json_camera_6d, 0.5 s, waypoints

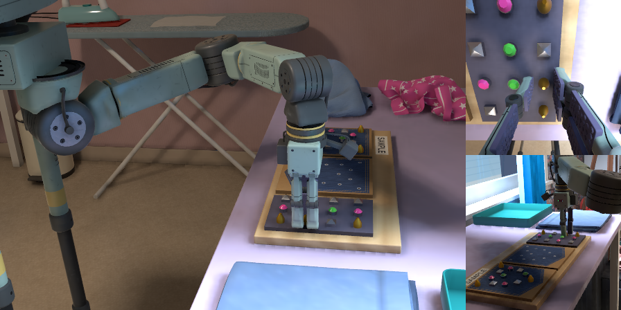R 129 102 1012, 6 91 40, -21 41 -89, 26. Camera 556, -6 -91 -40
{"arm": {"position": [0.129, 0.102, 1.012], "rotation": [0.976, 0.034, -0.214, -0.209, 0.407, -0.889], "gripper": 0.026}}

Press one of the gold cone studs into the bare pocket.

{"arm": {"position": [0.129, 0.103, 1.012], "rotation": [0.976, 0.033, -0.214, -0.209, 0.407, -0.889], "gripper": 0.000}}
